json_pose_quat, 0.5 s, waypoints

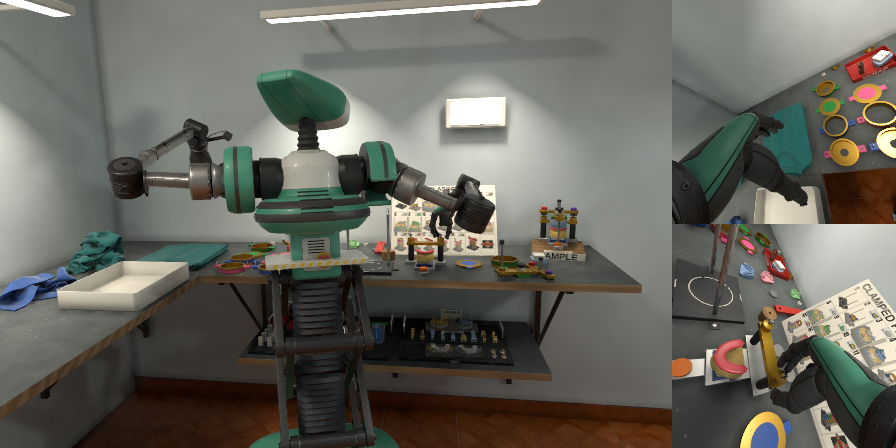R 310 -506 119, 1 0 -100, 86 51 0, 34, tips 15 23 124, 24 71 125, 6 71 125, -10 40 66, -21 39 59. L 398 332 336, 0 1 -100, -100 -1 0, 96, tips 15 12 123, 21 -106 124, 4 -106 125, -13 -107 122, -28 -104 102. Base. Camera -1461 141 523, 97 -14 -19, -15 -99 -3
{"right": {"position": [0.310, -0.506, 0.119], "rotation": [0.004, 0.495, 0.869, -0.001], "gripper": 0.034, "thumb": [0.015, 0.023, 0.124], "index": [0.024, 0.071, 0.125], "middle": [0.006, 0.071, 0.125], "ring": [-0.010, 0.040, 0.066], "little": [-0.021, 0.039, 0.059]}, "left": {"position": [0.398, 0.332, 0.336], "rotation": [0.003, -0.710, 0.704, 0.006], "gripper": 0.096, "thumb": [0.015, 0.012, 0.123], "index": [0.021, -0.106, 0.124], "middle": [0.004, -0.106, 0.125], "ring": [-0.013, -0.107, 0.122], "little": [-0.028, -0.104, 0.102]}, "base": [0.000, 0.000, 0.000]}

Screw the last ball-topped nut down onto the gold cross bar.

{"right": {"position": [0.314, -0.506, 0.118], "rotation": [0.006, -0.053, 0.999, 0.001], "index": [0.024, 0.072, 0.126], "middle": [0.006, 0.072, 0.125], "ring": [-0.010, 0.042, 0.064], "little": [-0.021, 0.039, 0.058]}, "left": {"position": [0.398, 0.332, 0.335], "rotation": [0.000, -0.707, 0.707, 0.000]}, "base": [0.000, 0.000, -0.001]}
